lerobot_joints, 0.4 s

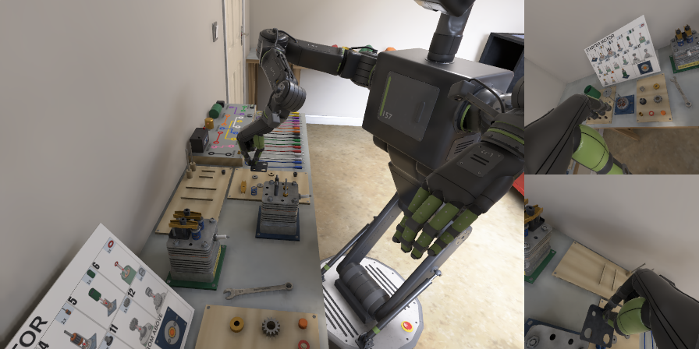R joints 103 34 -107 113 66 -93 119, 479 -155 189, -3 4 -100, 77 -64 -5, 0, tips 15 40 124, 17 51 125, 7 45 63, -10 43 56, -22 42 51. L joints 54 71 -16 123 76 -102 37, 405 344 339, 0 0 -100, -100 0 0, 96, tips 15 12 123, 21 -106 124, 4 -106 125, -13 -107 122, -28 -104 102. Torso joints 444. Base. Camera 780 530 652, -36 -74 -56, -90 43 2
{"right_j1.pos": 103.3, "right_j2.pos": 34.4, "right_j3.pos": -106.6, "right_j4.pos": 113.4, "right_j5.pos": 65.9, "right_j6.pos": -93.3, "right_j7.pos": 119.5, "right_grip.pos": 0, "right_thumb_x.pos": 14.8, "right_thumb_y.pos": 40.2, "right_thumb_z.pos": 123.8, "right_index_x.pos": 16.7, "right_index_y.pos": 51.2, "right_index_z.pos": 125.2, "right_middle_x.pos": 6.8, "right_middle_y.pos": 44.7, "right_middle_z.pos": 62.6, "right_ring_x.pos": -10.0, "right_ring_y.pos": 43.0, "right_ring_z.pos": 55.7, "right_little_x.pos": -22.0, "right_little_y.pos": 41.9, "right_little_z.pos": 51.1, "left_j1.pos": 54.4, "left_j2.pos": 70.8, "left_j3.pos": -15.7, "left_j4.pos": 123.2, "left_j5.pos": 75.9, "left_j6.pos": -102.1, "left_j7.pos": 37.3, "left_grip.pos": 100, "left_thumb_x.pos": 15.0, "left_thumb_y.pos": 12.0, "left_thumb_z.pos": 123.1, "left_index_x.pos": 21.1, "left_index_y.pos": -105.7, "left_index_z.pos": 124.2, "left_middle_x.pos": 4.0, "left_middle_y.pos": -106.2, "left_middle_z.pos": 125.3, "left_ring_x.pos": -12.6, "left_ring_y.pos": -106.9, "left_ring_z.pos": 121.5, "left_little_x.pos": -28.2, "left_little_y.pos": -104.4, "left_little_z.pos": 102.2, "t1.pos": 444.3, "forward.pos": 0.0, "left.pos": 0.0, "turn_left.pos": 0.0}

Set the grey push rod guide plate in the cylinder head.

{"right_j1.pos": 103.6, "right_j2.pos": 26.2, "right_j3.pos": -104.9, "right_j4.pos": 112.6, "right_j5.pos": 69.2, "right_j6.pos": -96.0, "right_j7.pos": 125.5, "right_grip.pos": 0, "right_thumb_x.pos": 18.5, "right_thumb_y.pos": 60.3, "right_thumb_z.pos": 115.7, "right_index_x.pos": 20.9, "right_index_y.pos": 31.3, "right_index_z.pos": 115.5, "right_middle_x.pos": 6.7, "right_middle_y.pos": 45.0, "right_middle_z.pos": 63.4, "right_ring_x.pos": -10.0, "right_ring_y.pos": 43.2, "right_ring_z.pos": 55.3, "right_little_x.pos": -21.6, "right_little_y.pos": 42.0, "right_little_z.pos": 51.3, "left_j1.pos": 54.6, "left_j2.pos": 70.6, "left_j3.pos": -15.8, "left_j4.pos": 123.3, "left_j5.pos": 75.9, "left_j6.pos": -102.2, "left_j7.pos": 37.4, "left_grip.pos": 100, "left_thumb_x.pos": 15.0, "left_thumb_y.pos": 12.0, "left_thumb_z.pos": 123.1, "left_index_x.pos": 21.1, "left_index_y.pos": -105.6, "left_index_z.pos": 124.2, "left_middle_x.pos": 4.0, "left_middle_y.pos": -106.2, "left_middle_z.pos": 125.3, "left_ring_x.pos": -12.6, "left_ring_y.pos": -106.9, "left_ring_z.pos": 121.5, "left_little_x.pos": -28.2, "left_little_y.pos": -104.4, "left_little_z.pos": 102.2, "t1.pos": 444.4, "forward.pos": 0.0, "left.pos": 0.0, "turn_left.pos": 0.0}
